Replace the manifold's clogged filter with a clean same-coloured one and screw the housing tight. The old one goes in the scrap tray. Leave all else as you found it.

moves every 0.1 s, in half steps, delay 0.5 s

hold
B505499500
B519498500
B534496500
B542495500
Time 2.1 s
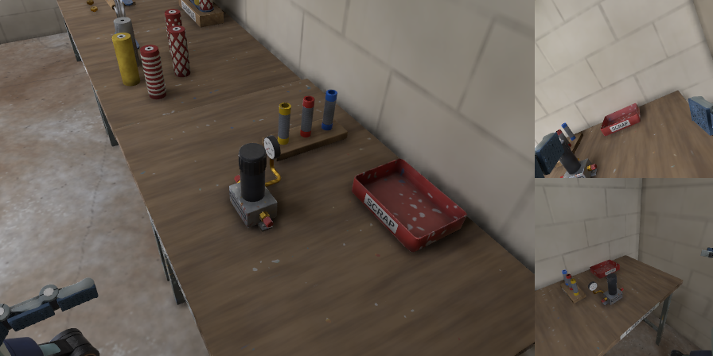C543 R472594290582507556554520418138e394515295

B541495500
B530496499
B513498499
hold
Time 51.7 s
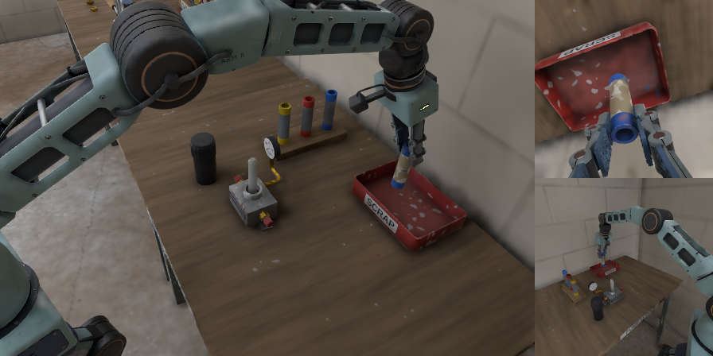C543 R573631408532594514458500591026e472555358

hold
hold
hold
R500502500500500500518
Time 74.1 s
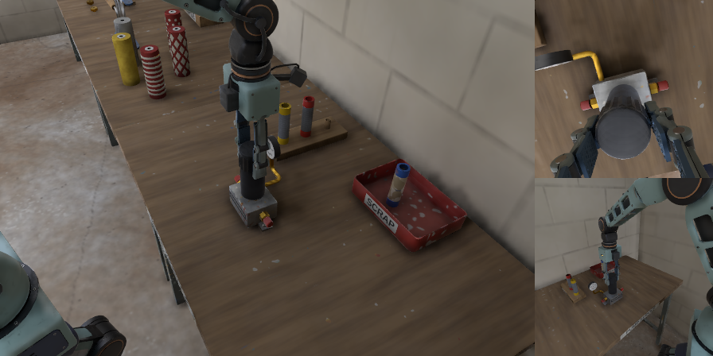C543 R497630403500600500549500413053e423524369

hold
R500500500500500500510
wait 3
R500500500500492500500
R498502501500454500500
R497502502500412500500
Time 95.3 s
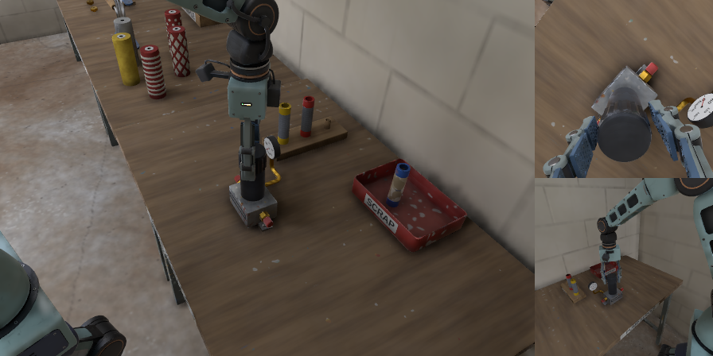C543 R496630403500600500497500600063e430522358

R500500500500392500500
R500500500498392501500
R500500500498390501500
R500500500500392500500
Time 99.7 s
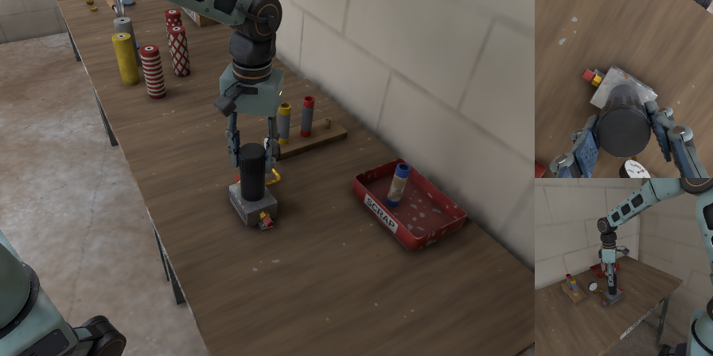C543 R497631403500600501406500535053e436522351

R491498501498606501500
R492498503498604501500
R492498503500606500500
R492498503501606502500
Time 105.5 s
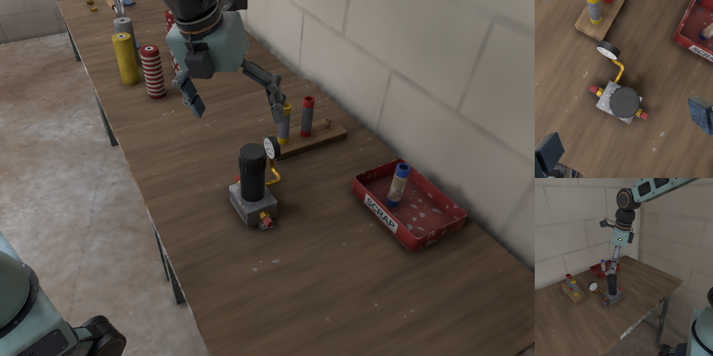C543 R491603400524595519593482468138e407512334

hold
hold
hold
hold
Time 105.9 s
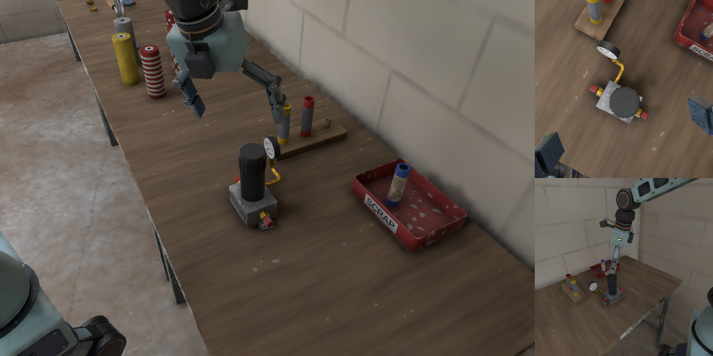C543 R491603400524595519593483468138e407512334

hold
hold
hold
hold
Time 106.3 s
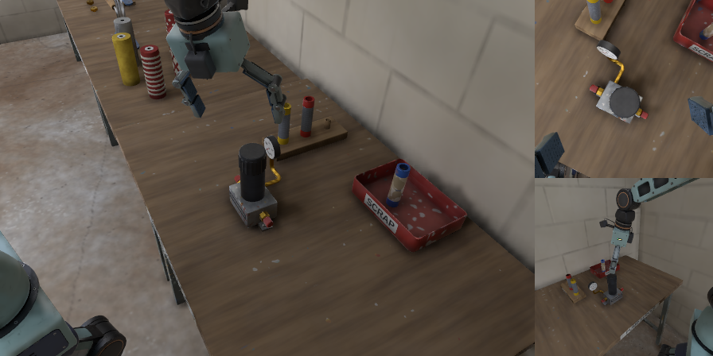C543 R491603400524595519593483468138e407512334

done
